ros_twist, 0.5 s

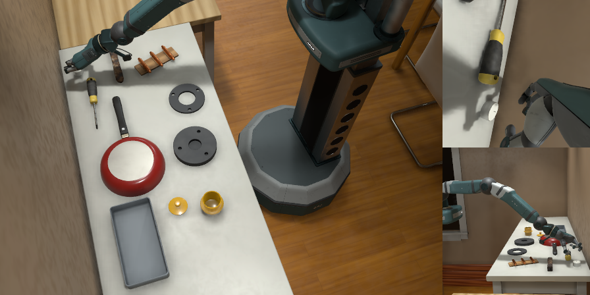R 827 -278 66, 35 -68 -64, 89 46 0, 30, tips 16 16 107, 16 78 107, 6 44 74. Base. Camera 793 875 1293, -21 -46 -87, -92 39 2

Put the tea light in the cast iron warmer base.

twist: {linear: {x: 0.000, y: 0.000, z: -0.018}, angular: {x: 0.00, y: 0.00, z: 0.00}}
gripper: {position: 0.030}
thumb: {thumb_x: 0.000, thumb_y: 0.000, thumb_z: 0.000}
index: {index_x: 0.000, index_y: 0.000, index_z: 0.000}
middle: {middle_x: 0.000, middle_y: 0.000, middle_z: 0.000}
cmd_vel: {linear: {x: 0.000, y: 0.000}, angular: {z: 0.000}}
